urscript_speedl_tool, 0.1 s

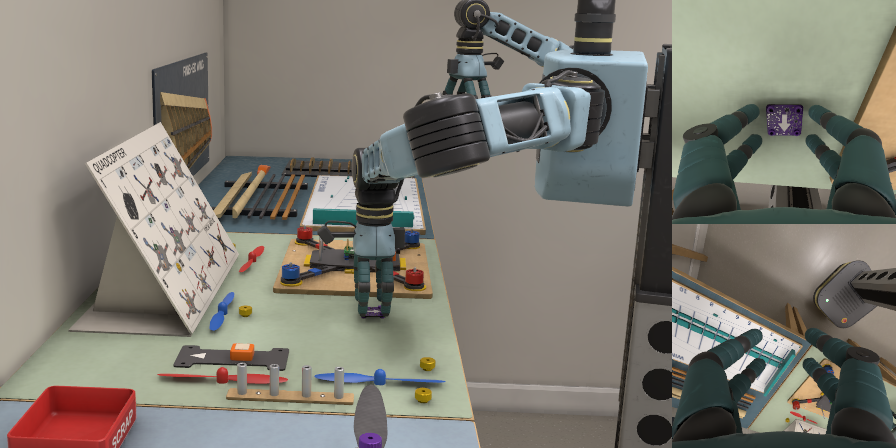R 299 255 1960, 0 100 0, 45 0 -89, 42, tips 19 -29 131, 19 29 131, -19 29 131, -19 -29 131. L 70 484 1344, 1 100 0, -5 0 100, 49, tips 18 32 131, 19 -33 131, -19 -32 131, -19 33 131. Base. Camera 509, 1 26 97, 100 -2 0

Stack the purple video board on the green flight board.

speedl(in_tool([0.000, 0.000, 0.000, 0.00, 0.00, 0.00]), a=5) # right
rq_move(159) # right
set_thumb([0.000, 0.000, 0.000]) # right
set_index([0.000, 0.000, 0.000]) # right
set_middle([0.000, 0.000, 0.000]) # right
set_ring([0.000, 0.000, 0.000]) # right
speedl(in_tool([0.003, -0.003, 0.016, 0.00, 0.00, 0.00]), a=5) # left
rq_move(143) # left
set_thumb([0.000, 0.000, 0.000]) # left
set_index([0.000, 0.000, 0.000]) # left
set_middle([0.000, 0.000, 0.000]) # left
set_ring([0.000, 0.000, 0.000]) # left
set_base([0.000, 0.000, 0.00])
